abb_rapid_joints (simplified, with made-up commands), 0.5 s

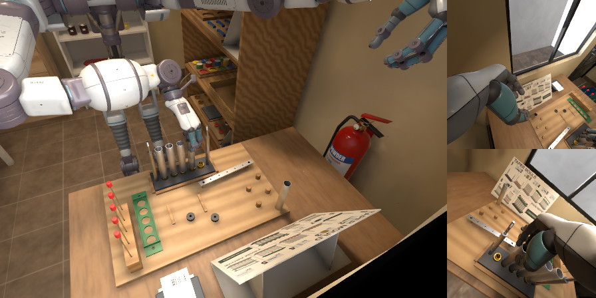R joints 85 15 -100 118 35 -91 98, 509 163 185, 2 -2 -100, 99 13 2, 22, tips 21 37 152, 34 78 154, 8 82 155. L joints 101 37 -19 27 59 -106 -12, 809 542 596, -26 -47 -85, -96 21 18, 42, tips 22 -27 153, 30 -89 155, 6 -89 154. Torso joints 561. Base. Camera 1145 -17 807, -63 32 -71, 41 91 4
T_ROB_R: MoveAbsJ [85.4,15.2,-99.9,117.6,34.8,-90.7,98.4], v10, fine, tool0;
T_ROB_R: g_MoveTo 22.0;
T_ROB_R: Set_thumb [21.4,37.5,152.0];
T_ROB_R: Set_index [34.2,78.1,154.0];
T_ROB_R: Set_middle [8.2,81.6,154.6];
T_ROB_L: MoveAbsJ [100.7,36.5,-18.8,27.1,59.4,-105.6,-11.7], v10, fine, tool0;
T_ROB_L: g_MoveTo 42.3;
T_ROB_L: Set_thumb [21.5,-26.5,153.3];
T_ROB_L: Set_index [29.7,-89.3,154.7];
T_ROB_L: Set_middle [6.0,-89.1,154.3];
Set_torso [560.8];
Set_base [0.0,0.0,0.0];

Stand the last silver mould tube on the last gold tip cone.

T_ROB_R: MoveAbsJ [86.8,15.2,-99.3,118.3,36.3,-91.3,98.5], v30, fine, tool0;
T_ROB_R: g_MoveTo 34.5;
T_ROB_R: Set_thumb [21.4,30.2,153.0];
T_ROB_R: Set_index [33.4,85.5,155.0];
T_ROB_R: Set_middle [9.2,85.4,154.6];
T_ROB_L: MoveAbsJ [100.7,36.6,-18.7,27.4,59.5,-105.8,-11.6], v10, fine, tool0;
T_ROB_L: Set_thumb [21.7,-26.3,153.3];
T_ROB_L: Set_index [29.7,-88.8,154.9];
T_ROB_L: Set_middle [6.0,-89.8,155.0];
